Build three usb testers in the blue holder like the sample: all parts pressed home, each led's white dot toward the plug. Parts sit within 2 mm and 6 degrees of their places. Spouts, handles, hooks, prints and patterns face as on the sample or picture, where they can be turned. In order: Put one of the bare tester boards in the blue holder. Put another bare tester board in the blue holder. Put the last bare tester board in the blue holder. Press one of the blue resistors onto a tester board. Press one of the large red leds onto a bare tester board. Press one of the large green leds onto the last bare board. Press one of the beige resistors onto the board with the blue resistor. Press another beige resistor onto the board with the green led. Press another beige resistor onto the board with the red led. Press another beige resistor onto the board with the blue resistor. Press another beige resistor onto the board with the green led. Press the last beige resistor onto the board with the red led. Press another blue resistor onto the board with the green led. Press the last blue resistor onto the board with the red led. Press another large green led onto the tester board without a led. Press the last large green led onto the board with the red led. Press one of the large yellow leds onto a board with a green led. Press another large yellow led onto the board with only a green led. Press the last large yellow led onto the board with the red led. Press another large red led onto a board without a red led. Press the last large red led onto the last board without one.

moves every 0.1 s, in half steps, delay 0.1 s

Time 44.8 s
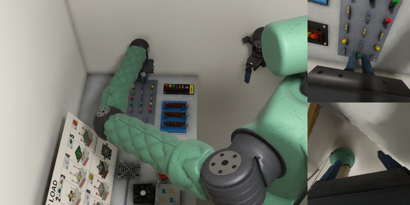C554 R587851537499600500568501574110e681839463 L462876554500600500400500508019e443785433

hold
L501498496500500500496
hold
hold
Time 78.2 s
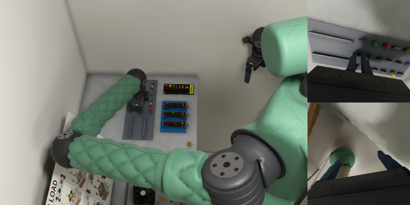C554 R587851537499600500568501574110e681839463 L459877512500600500509500600015e416773403

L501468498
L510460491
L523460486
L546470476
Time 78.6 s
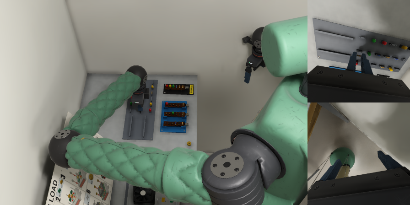C554 R587851537499600500568501574110e681839463 L461870511500600500509500600015e414770402

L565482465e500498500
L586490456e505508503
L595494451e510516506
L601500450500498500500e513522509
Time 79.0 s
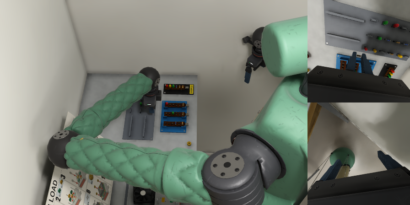C554 R587851537499600500568501574110e681839463 L475867504500600500509500600015e414770401

L597502451e515524511
L588508455e517526512
L577512460e517526512
L555512472
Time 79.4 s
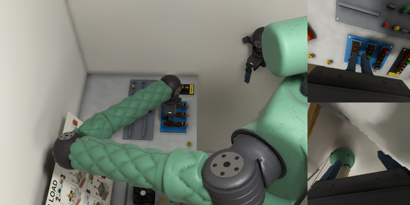C554 R587851537499600500568501574110e681839463 L497869493499600500507500600015e418776403

L534510481
L514504490500500498500
hold
L499498496
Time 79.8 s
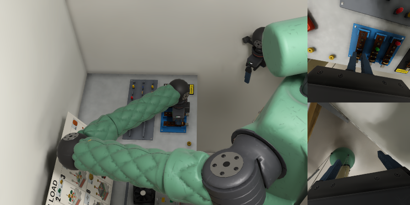C554 R587851537499600500568501574110e680839463 L501871491500600500508500600015e419778404

hold
hold
L501502498
L501508498
L501508496
